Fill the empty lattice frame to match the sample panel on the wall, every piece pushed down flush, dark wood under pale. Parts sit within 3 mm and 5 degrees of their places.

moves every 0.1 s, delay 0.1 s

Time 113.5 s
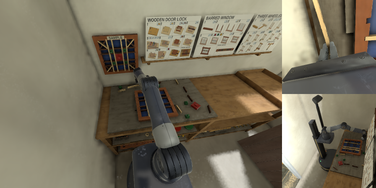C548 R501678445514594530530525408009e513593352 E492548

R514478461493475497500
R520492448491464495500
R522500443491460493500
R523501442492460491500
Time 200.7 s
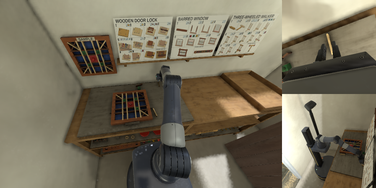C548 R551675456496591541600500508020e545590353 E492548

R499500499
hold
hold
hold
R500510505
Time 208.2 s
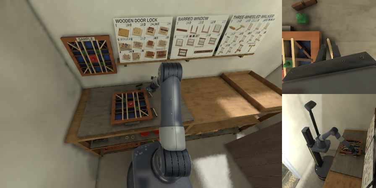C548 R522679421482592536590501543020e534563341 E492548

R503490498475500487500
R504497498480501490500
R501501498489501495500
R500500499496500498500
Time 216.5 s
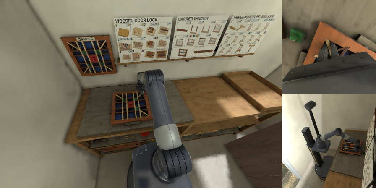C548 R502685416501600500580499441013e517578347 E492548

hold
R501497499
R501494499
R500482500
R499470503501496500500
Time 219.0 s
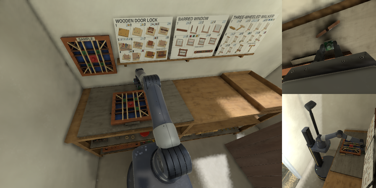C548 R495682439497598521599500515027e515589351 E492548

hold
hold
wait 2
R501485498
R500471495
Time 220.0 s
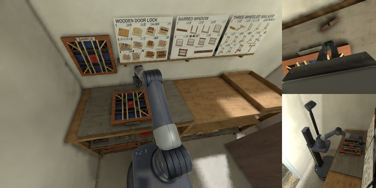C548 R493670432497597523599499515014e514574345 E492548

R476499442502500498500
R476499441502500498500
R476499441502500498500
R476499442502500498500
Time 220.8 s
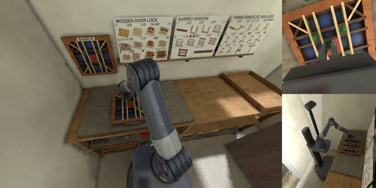C548 R472667383504595531599491515014e502548317 E492548

R484510461501500499500
R492516479
R498513491500500500500
hold
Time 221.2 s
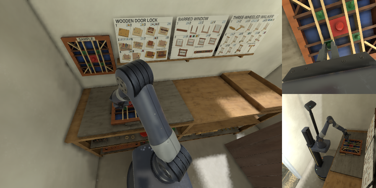C548 R465671366506594533598489514014e496547310 E492548

hold
hold
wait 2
R501499501
hold
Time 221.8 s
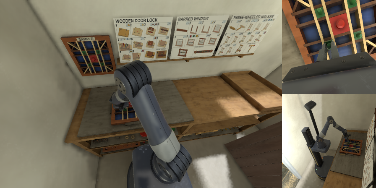C548 R465673365506594533598489514014e495547310 E492548

hold
hold
R500503499
R500506498
R499505497
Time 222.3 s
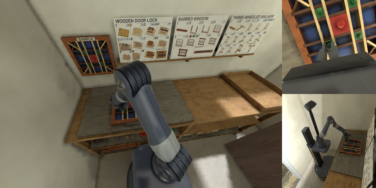C548 R465674365506594533598489514014e495548310 E492548

R499502496500500501500
R500502498498500502500
R501504499495500504500
R501507500492500506500
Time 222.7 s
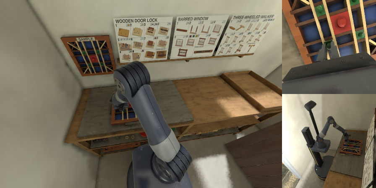C548 R464675365505595532598490515015e494548311 E492548

R501510501492500507500
R501512501494500505500
R501512500497500503500
R501508499
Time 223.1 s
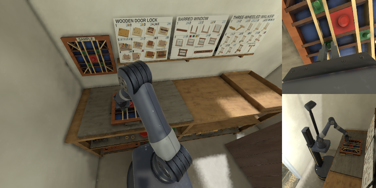C548 R465679365498597523599499515015e496550315 E492548

hold
hold
R500501499499500500510
R500501499499500500508
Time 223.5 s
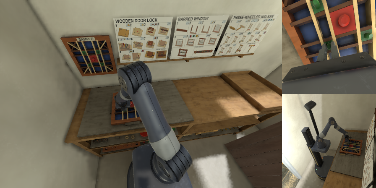C548 R465680365497597522599500515014e496551316 E492548

R501499499
R502495500
R503484505500502501500
R506476512501506502500
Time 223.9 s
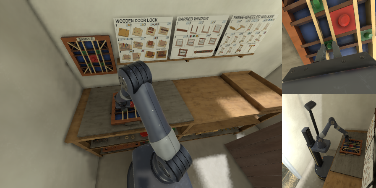C548 R465679365497598522599500515022e496551316 E492548

R514480529501513505500
R521490547502520507500
R525496557502524509500
R525499558502525510500
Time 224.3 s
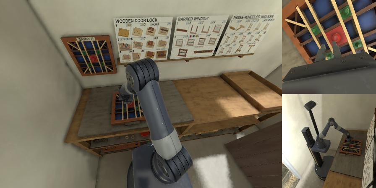C548 R471672381495597525599508492022e502549318 E492548

R525500557502525510500
R525500557502525510500
R525499557501525510500
R525499557501525511500
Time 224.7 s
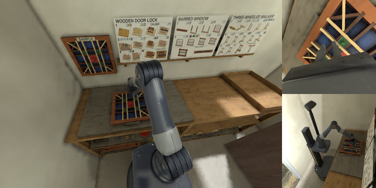C548 R481673406490595529587523456022e509557330 E492548

R524500556501524511500
R524500556501524511500
R524500556501523511500
R522500552500521511500
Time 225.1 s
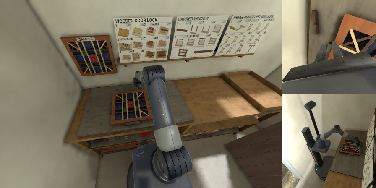C548 R491673431486593534560535428022e516569342 E492548

R516504539500516509500
R509507526501510506500
R503505512501505502500
hold
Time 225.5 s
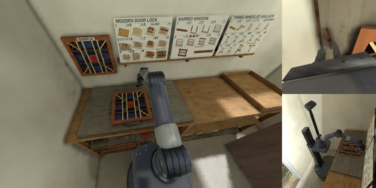C548 R497676447483592536539540417022e520583350 E492548

hold
hold
R501499500
hold
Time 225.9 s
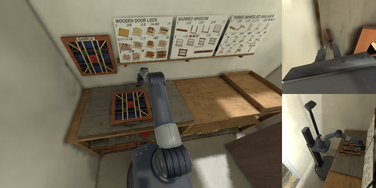C548 R497676447484592537539540417022e520584350 E492548

R499506502
R496517506
R495524509
R496522508
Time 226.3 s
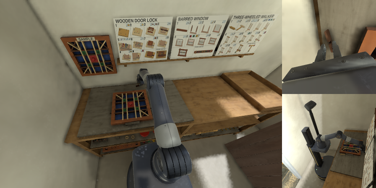C548 R496681449484592537539540417022e520588352 E492548

R498515505
R499505502
R500500500
hold
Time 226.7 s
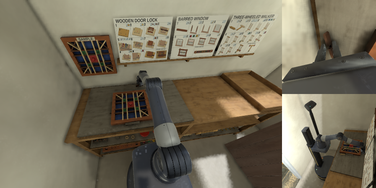C548 R495686451484592537539540417022e519596354 E492548

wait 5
R500499499500500501477
hold
R501499499
hold
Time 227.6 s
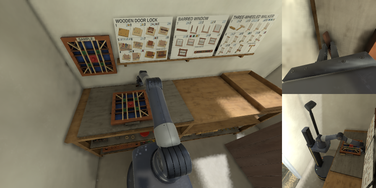C548 R495686451483591537539540417008e519596354 E492548

R501499499
hold
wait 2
R501485497
R501472493500498500500
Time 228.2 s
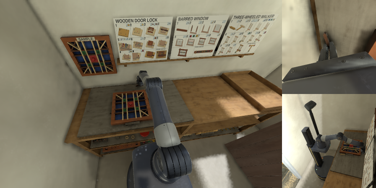C548 R495686451483592537539540417007e519596354 E492548

R496466481499491499500
R488472466496483498500
R479482452494474498500
R475494442493468497500
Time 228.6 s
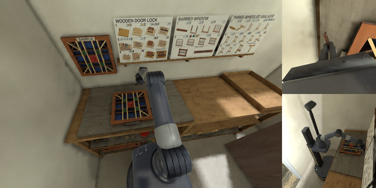C548 R491673441479593531554537424007e519582349 E492548

R473499438494465496500
R473499438494464495500
R474499438494464494500
R474500438494465494500
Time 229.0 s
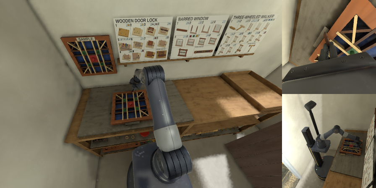C548 R480672415475596510587527459007e515569342 E492548

R475500439496465494500
R476500439497464493500
R476499439498464492500
R477499441499465492500
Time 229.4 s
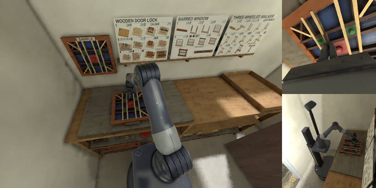C548 R469672389484598494598517509007e507561333 E492548

R477499441500465492500
R477499442501465493500
R477499443501466493500
R479501447502468494500
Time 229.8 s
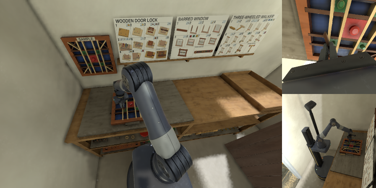C548 R459672364500600490581506558007e497554322 E492548

R485507461502476496500
R492512478501486498500
R497509490500494499500
hold
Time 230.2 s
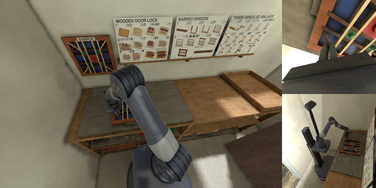C548 R454675349508599494560500580007e490553313 E492548

hold
hold
R501502500
R501506500
R501507500501500500500
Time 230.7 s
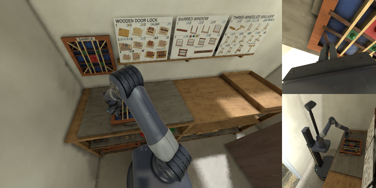C548 R453676349508599494560500580007e489553313 E492548

R501506500
R500505500501500501500
R499503501501500502500
R500503501502500503500
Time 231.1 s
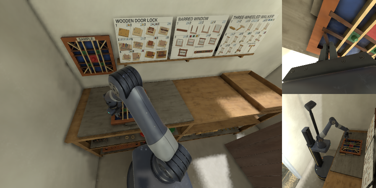C548 R453679349508600495560499580007e488555314 E492548

R500504500503500504500
R500507499504500505500
R500509498504500505500
R500510498
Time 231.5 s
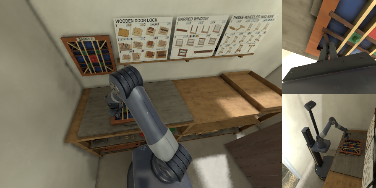C548 R453682349501600500560499580007e488554314 E492548

R500509498
R500505498
R500502498
hold
hold
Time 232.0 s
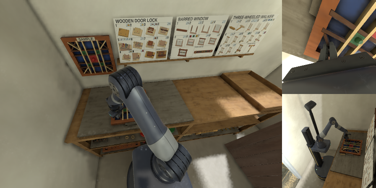C548 R453684349500600501560499580007e487555314 E492548

R500501498500500500513
hold
R501500499
R502495500
R502484500
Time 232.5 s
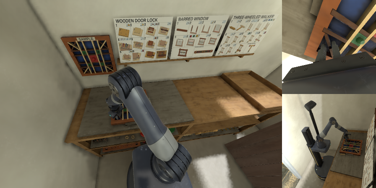C548 R453685349500600501560499580020e487555314 E492548

R505473500
R521471504500504500500
R539476507499509500500
R551487510499512501500
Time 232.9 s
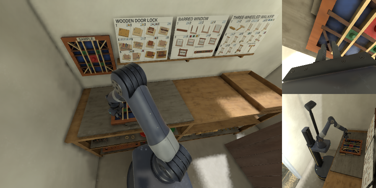C548 R457676350500600501561499579020e493549311 E492548

R556497511500512500500
R558501512500513500500
R559501512500513500500
R560501512500513500500
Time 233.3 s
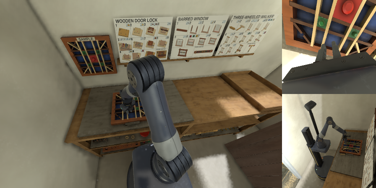C548 R479673354499600500575500566020e506544313 E492548

R559501511500513499500
R559501511500513499500
R558501512501513499500
R558501512500513499500
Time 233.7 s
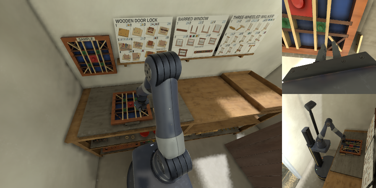C548 R505673360499600500587501550020e519542317 E492548

R553501511500511499500
R542501509500509500500
R530500506500507500500
R515500503
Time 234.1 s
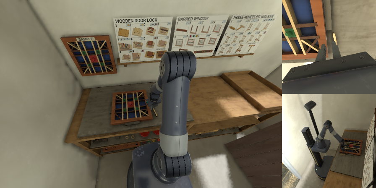C548 R527674365499600500594501534020e531543320 E492548

R505500500
hold
hold
hold
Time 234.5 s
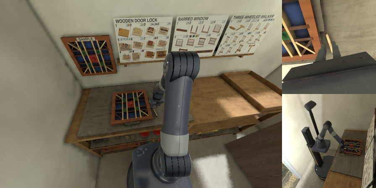C548 R531674365499600500595501532020e533543320 E492548

hold
R499500500
hold
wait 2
R501513500
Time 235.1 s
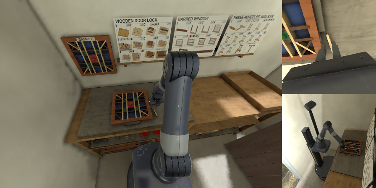C548 R530674365499600500595500532020e533543320 E492548

R501525500
R500527500
R500521500501500500500
R500511499
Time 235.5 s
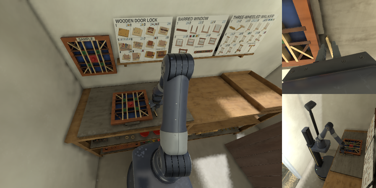C548 R530682365499600500595501532020e533548326 E492548

hold
hold
hold
R501500500500500500480
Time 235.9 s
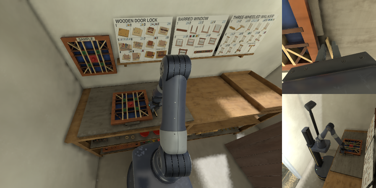C548 R530685365499600501595500532020e533550328 E492548

hold
hold
R500499499
hold
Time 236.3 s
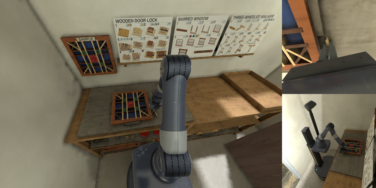C548 R530685365499600501595500532007e533550329 E492548

hold
R500486499
R498472499500501500500
R487467497500505499500
R473470495499510498500
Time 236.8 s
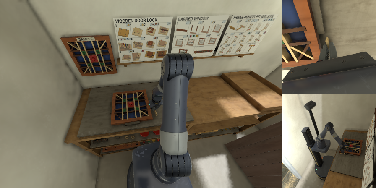C548 R530680365500600501595500531007e532546324 E492548

R457482492498515498500
R446494491498519498500
R440500490498521498500
R440500490498521498500
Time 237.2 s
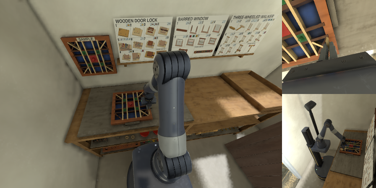C548 R513671363504600499599497510007e522542317 E492548

R440500489497522498500
R440500489496522498500
R440500489497522499500
R440500489497521499500
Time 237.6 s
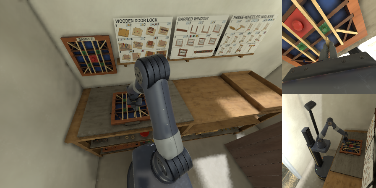C548 R487671358507600493597491478007e508545317 E492548

R441501489497521500500
R445504490497519500500
R461511493497514500500
R479516496498508501500
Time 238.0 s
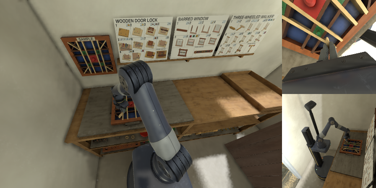C548 R462672353507599487586488450007e495551316 E492548

R492511499499504501500
hold
R501500499
hold
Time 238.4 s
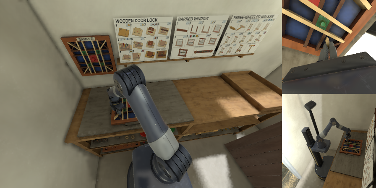C548 R456677352505599485582487444007e491556318 E492548

hold
R501503500
R502506501501500499500
R503506501
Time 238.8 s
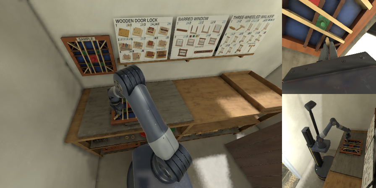C548 R456678353505599485582487444007e491556318 E492548

R503504501
R502502502500503501500
R501501502501505501500
R501501501503502503500
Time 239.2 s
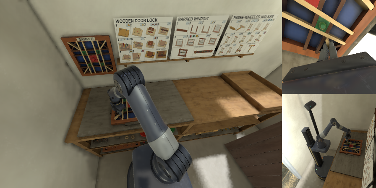C548 R456680353505599485580487441007e490557320 E492548

R502501500505498505500
R502502500507499505500
R501504500508500504500
R500505499
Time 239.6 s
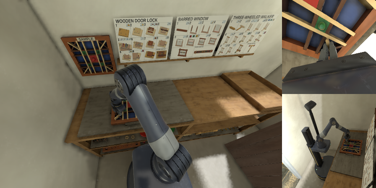C548 R456681353499600493581497441007e491555318 E492548

R500503499502500500500
R500501498
R499500497
R500501498501500499500
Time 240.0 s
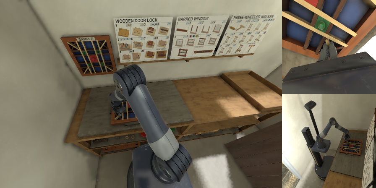C548 R456682352499600496581499441007e491555317 E492548

R500501498502501499500
R500502499503501498500
R501502500503500498500
hold
